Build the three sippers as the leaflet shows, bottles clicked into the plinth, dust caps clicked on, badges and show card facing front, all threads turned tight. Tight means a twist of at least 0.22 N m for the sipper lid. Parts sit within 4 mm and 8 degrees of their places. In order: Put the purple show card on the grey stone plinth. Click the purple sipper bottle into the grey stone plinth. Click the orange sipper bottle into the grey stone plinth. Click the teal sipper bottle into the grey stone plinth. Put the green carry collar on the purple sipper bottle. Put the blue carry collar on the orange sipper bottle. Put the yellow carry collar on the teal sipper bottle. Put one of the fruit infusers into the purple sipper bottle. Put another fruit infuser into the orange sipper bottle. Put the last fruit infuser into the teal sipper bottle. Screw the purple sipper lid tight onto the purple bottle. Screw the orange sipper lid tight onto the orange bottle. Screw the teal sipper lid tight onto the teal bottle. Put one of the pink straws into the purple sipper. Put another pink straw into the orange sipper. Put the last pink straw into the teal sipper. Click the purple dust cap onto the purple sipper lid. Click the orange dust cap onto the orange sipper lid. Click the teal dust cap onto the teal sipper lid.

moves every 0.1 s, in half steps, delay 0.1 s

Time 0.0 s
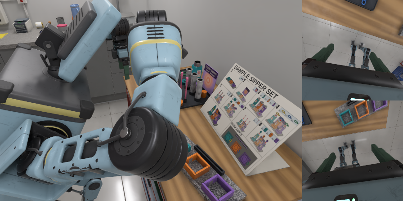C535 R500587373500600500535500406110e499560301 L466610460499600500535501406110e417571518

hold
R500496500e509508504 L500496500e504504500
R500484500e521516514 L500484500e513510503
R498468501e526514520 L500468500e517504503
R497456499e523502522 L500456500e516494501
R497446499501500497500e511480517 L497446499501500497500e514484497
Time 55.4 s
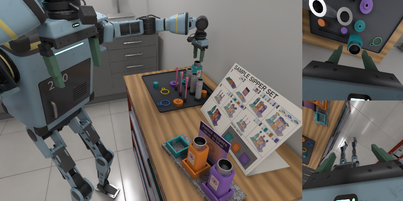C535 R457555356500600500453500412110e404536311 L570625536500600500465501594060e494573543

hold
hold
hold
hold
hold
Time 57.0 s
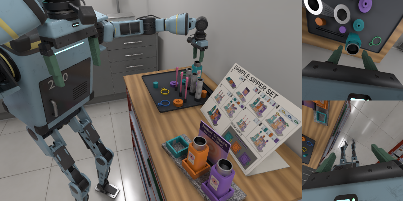C535 R457556355500600500453500412110e404536311 L571628536500600500464500593060e494574542

L500534500
L500524500
L500514500
hold
L500502500
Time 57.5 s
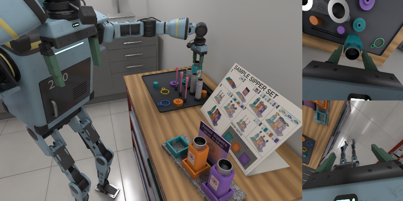C535 R457556355500600500453500412110e404536311 L571635536500600500464500593060e495576541

L500502500500498500460
L500502500500498500460
L500500500500500500460
L500500500500502500490
L500500500500500500490
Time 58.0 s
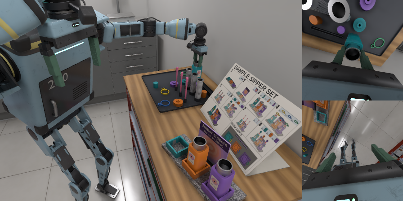C535 R457556355500600500453500412110e404536311 L571635536500600500464500593044e495576541

L500500500500500500490
hold
hold
L500488500
L500472500
L502452495
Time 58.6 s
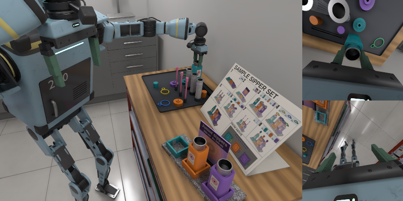C535 R457556355500600500453500412110e404536311 L571631536500600500464500593043e495576541

L503438485500502500500
L511428461500506500500
L520424434500510500500
L521430415500514500500
L521438406500516500500
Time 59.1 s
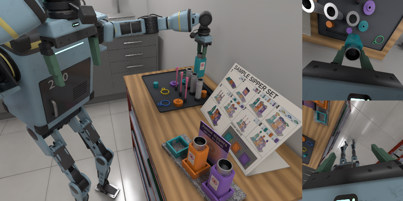C535 R457556355500600500453500412110e404536311 L576613520500600500472500596043e500571535

L517444401500520500500
L512444401500522500500e528472445
L505446401500524500500
L500448399500526500500
L495460395500528500500
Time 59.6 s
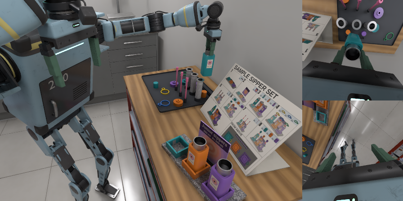C535 R457556355500600500453500412110e404536311 L578600496500600500491500600043e507565520

L492474392500530500500
L484490389500532500500
L477504390500534500500
L471516391498534501500
L468522393498534501500e507510461
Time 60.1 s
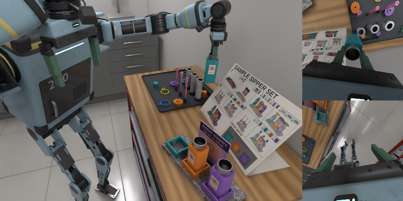C535 R457556355500600500453500412110e404536311 L573598467500600500521500598043e511565507

L462524396500534500500e505510461
L459524398500534500500e504512460
L452526399500536500500e506516459
L452526401500534500500e503516458
L448524403498534501500e501516454
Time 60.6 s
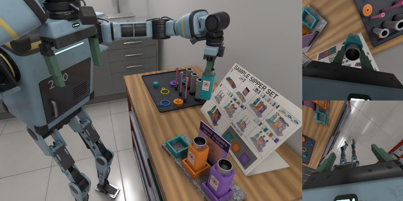C535 R457556355500600500453500412110e404537311 L560606437500600500554500584043e512569495

L444522405498532501500e500514453
L441524407500532500500e499514449
L441526407500530500500e497514445
L439522408500528500500e494512445
L436528409500526500500e492514441
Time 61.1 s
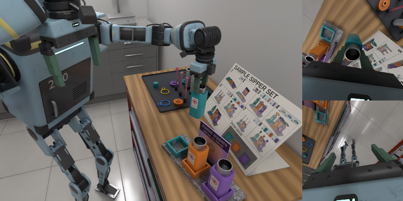C535 R457556355500600500453500412110e404536311 L544613412499600500575500566043e511572481

L436524409498524501500
L436522411498522501500
L442522422500518500500
L450520433500514500500
L465514453500508500500
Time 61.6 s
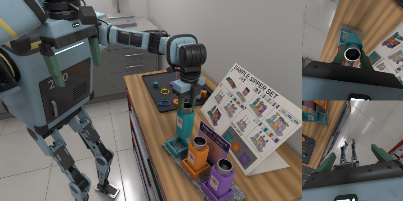C535 R457556355500600500453500412110e404536311 L530618392499600500585501553043e508576465

L476510470500506500500
L486504482
L493502490
L497500495
hold
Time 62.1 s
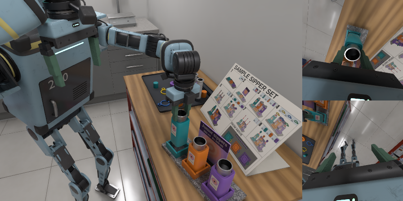C535 R457556355500600500453500412110e404536311 L526620387499600500586501551043e506576461

hold
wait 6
L500510500
L499520498
L499526498
L499524498
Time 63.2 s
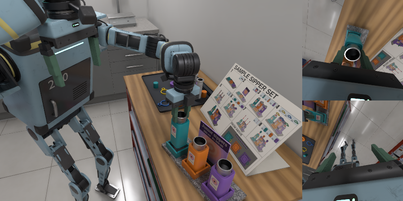C535 R457556355500600500453500412110e404536311 L526623387499600500586501551043e506578461

L500534500
L500540500
L500536500500498500500
L500528500
L500522500
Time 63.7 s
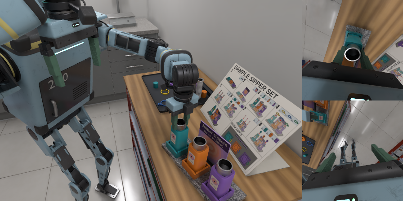C535 R457555355500600500453500412110e404536311 L526631387500600500586500551043e505582461

L501524502
hold
L501522502
L501512502
L501502502
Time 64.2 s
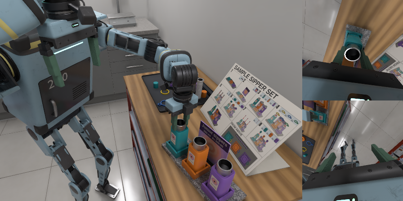C535 R457556355500600500453500412110e404536311 L526631387500600500586500551043e505582461

L501496502e503490501
L501494502
hold
hold
hold
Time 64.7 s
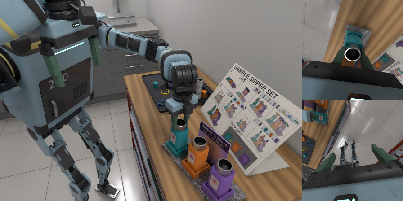C535 R457555355500600500453501412110e404536311 L526631387500600500586500551043e505581461

hold
L500496500
L500500500501500502513
hold
hold
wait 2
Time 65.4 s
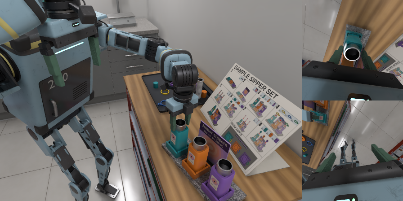C535 R457556355500600500453500412110e404536311 L526630387500600500586500551056e505581461

hold
L501488502
L501476502
L501466502
L502462508500498500512
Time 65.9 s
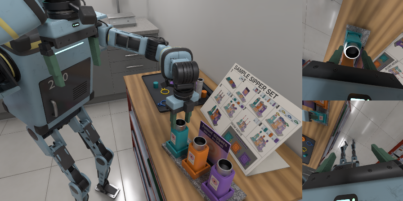C535 R457556355500600500453500412110e404536311 L526626387499600500586500551056e506579461

L514460531500492500500
L523464558500486500500
L528478585500476500500
L528492603501468502500
L521502611501464502500
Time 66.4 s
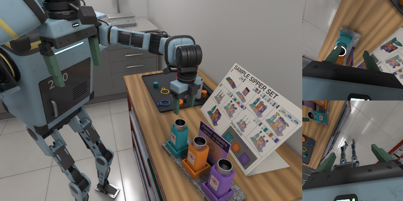C535 R457556355500600500453501412110e404536311 L532619404500600500576500565068e510578477

L513502613500460500500e509508610
L507502614500456500500e501504612
L499504613501452502500
L495502613501448502500
L490502613501446502500
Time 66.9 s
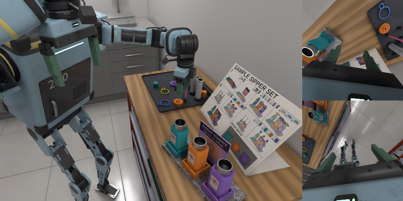C535 R457556355500600500453501412110e404536311 L533619435500600499542501591068e510580506

L488502612501444502500
L485502611501442502500
L483502612501440502500
L481502611501440502500
L481504611501438502500
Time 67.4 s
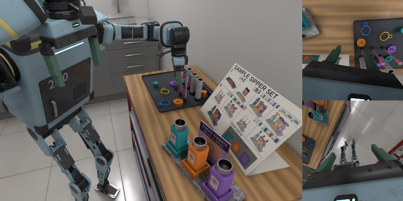C535 R457556355500600500453501412110e404536311 L529620465500600499489501599068e499579534

L483504612501438502500
L485502611501438502500
L485502611501436502500
L490502611500436500500
L493502614500438500500
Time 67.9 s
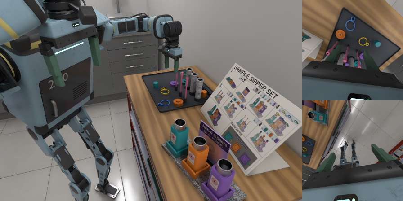C535 R457556355500600500453501412110e404536311 L525621498500600500431501572068e480570557

L499504613501440502500
L504508613501440502500
L511520609500444500500e441474530
L517534604500448500500
L525550597500452500500
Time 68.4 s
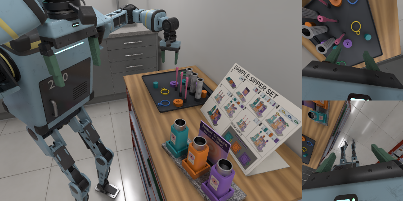C535 R457556355500600500453501412110e404536311 L527626527500600499404500528068e463561567

L529560591500456500500
L537564585500458500500
L542564582502460499500
L547566579502464499500
L553564576500466500500
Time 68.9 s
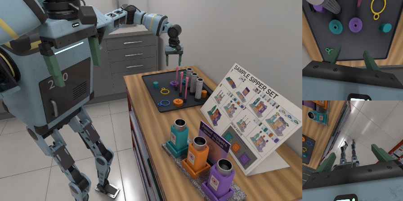C535 R457556355500600500453501412110e404536311 L538643550500600500400500491068e465563566

L559564571500470500500
L562564565502472499500
L559558553502476499500
L551548543501482497500
L541536531499488498500
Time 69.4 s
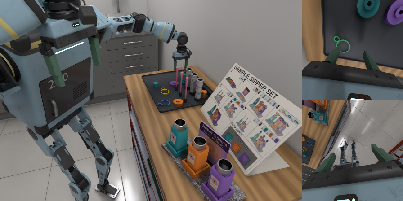C535 R457556355500600500453500412110e404536311 L551657564500600500405500470068e479575557

L528524519500494500500
L518514509
L511508503502498499500
L504504500
hold
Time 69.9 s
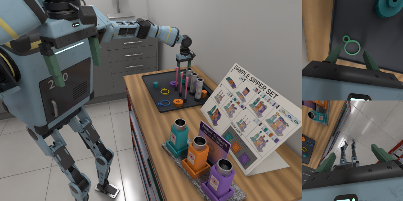C535 R457556355500600500453500412110e404536311 L556661567500600500406500466068e485580552

hold
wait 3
L502510499
L502518499
L503522496
L501520497
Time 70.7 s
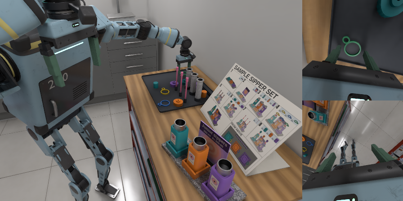C535 R457556355500600500453500412110e404536311 L556664567500600500406500466068e486582550

L500514500
L500508500
hold
hold
L500500500500500500460
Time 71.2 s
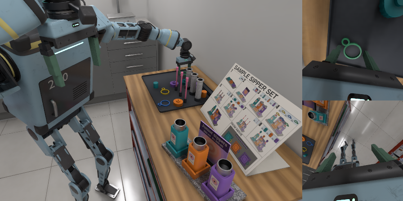C535 R457556355500600500453500412110e404536311 L556666567500600500406500466068e486583549

L500500500500500500460
L500500500500500500460
L500500500500500500490
L500500500500500500490
L500500500500500500490
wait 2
L500488500
L500474500
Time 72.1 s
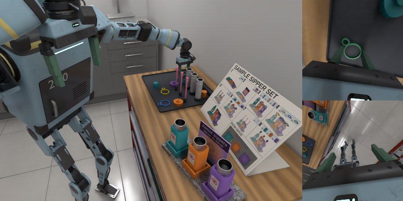C535 R457556355500600500453500412110e404536311 L556665567500600500406500466053e486582550

L504458491
L508446476
L518436452500504500500
L524432434500506500500
L524432420498506501500
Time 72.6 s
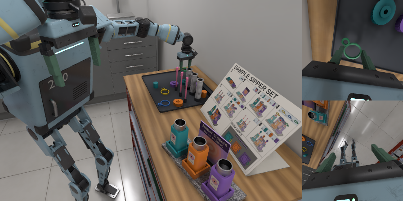C535 R457556355500600500453500412110e404536311 L559650557500600500405501469053e485577552

L521434415498506501500
L519436414500508500500e514484488
L518436412500510500500e519484484
L512436410501510502500
L508442406501510502500
